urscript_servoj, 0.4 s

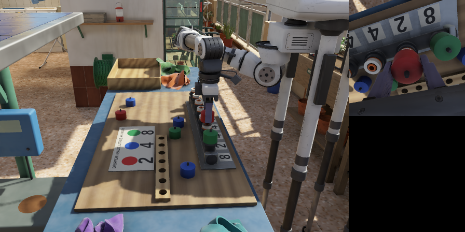R joints 26 104 -73 129 -68 94 -75, 494 234 136, 0 0 -100, -2 100 0, 45. Torso joints 583. Base. Camera 576 1125 548, 3 -91 -42, -100 -3 0
servoj([0.4464, 1.8236, -1.2695, 2.2579, -1.1831, 1.6343, -1.3028])
rq_move(151)
set_torso([0.583])
set_base([0.000, 0.000, 0.0000])

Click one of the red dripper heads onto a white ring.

servoj([0.4477, 1.8136, -1.2865, 2.2660, -1.2005, 1.6245, -1.3021])
rq_move(173)
set_base([0.000, 0.000, 0.0001])
